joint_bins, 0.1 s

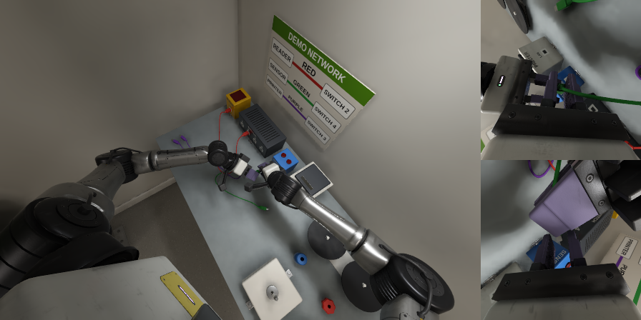R joints 62 12 -100 92 -147 37 -56, 474 137 117, 33 63 -70, 22 67 71, 25. L joints 12 46 -39 111 73 -44 23, 428 159 110, 29 -74 -61, 22 67 -71, 15. Torso joints 452. Base. Head 40 65. Camera 207 39 779, 32 27 -91, 64 -77 0

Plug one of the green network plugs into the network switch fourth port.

129 130 128 131 129 129 128 67 128 128 128 128 128 128 128 0 128 128 128 128 128 128
